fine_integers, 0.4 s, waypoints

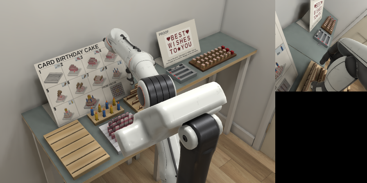R 711 -312 121, 1 0 -100, 1 -100 0, 39, tips 21 25 177, 22 108 178, 9 62 106, -14 57 94, -31 56 85. Base. Camera -234 387 973, 63 -46 -62, -59 -81 0
71081,-31218,12091,-31375,-234,-102,3873,2131,2483,17658,2164,10805,17795,911,6168,10570,-1410,5714,9411,-3060,5564,8499,0,0,0

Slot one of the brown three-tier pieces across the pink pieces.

71149,-31101,9304,-31427,-235,-192,3916,2141,2506,17659,2111,10758,17817,910,6238,10547,-1411,5716,9416,-3032,5567,8511,4,5,-2
